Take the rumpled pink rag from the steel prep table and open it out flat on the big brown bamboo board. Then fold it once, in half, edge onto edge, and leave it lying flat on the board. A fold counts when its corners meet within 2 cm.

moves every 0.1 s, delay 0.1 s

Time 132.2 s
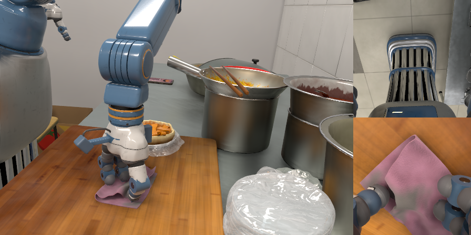C520 R481582376501600498441502581048t500464616i515535617m485535617e487491444 L374541567500600500600500493114t500572616i515429617m485429617e341436518

Ri500511500m499511500
Ri500508500
hold
Ri500503500m500503500
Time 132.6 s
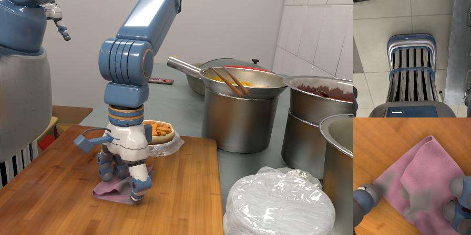C520 R481582376501600498441502581066t500457616i515546617m484545617e487491444 L374541567500600500600500493114t500572616i515429617m485429617e341436518

Ri500501500
R500501500499500499500i500499500m500501500
R500499501494500495500m500499500
R499497501490500493500i500498500m501498500e502493515
R499499501493500495500i500497500m501497500
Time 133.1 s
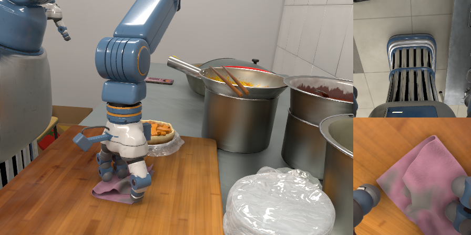C520 R480581376506600493441509581066t500457616i515546617m484546617e487489446 L374541567500600500600500493114t500572616i515429617m485429617e341436518

R500501500497500498500i500496501m501497501
Ri500496501m500497501
Ri500496501m500497501
Rt500507500i500496500m500497500
